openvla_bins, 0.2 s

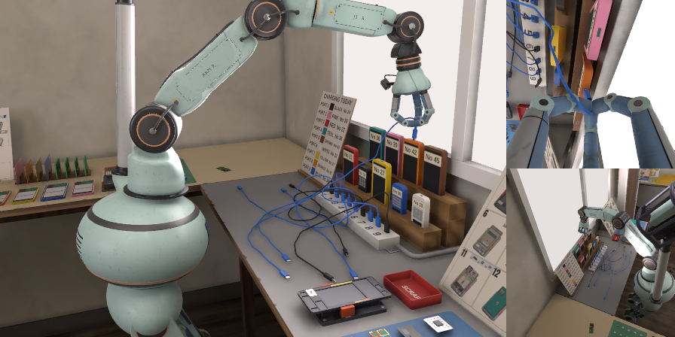R 423 -109 1198, 19 95 23, 98 -18 -7, 0, tips 0 -6 131, 6 6 133, -6 4 131. Base. Camera 515, -4 -96 -29

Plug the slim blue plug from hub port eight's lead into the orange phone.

126 129 127 132 131 118 0 128 130 126 125 126 124 131 126 125 128 128 128
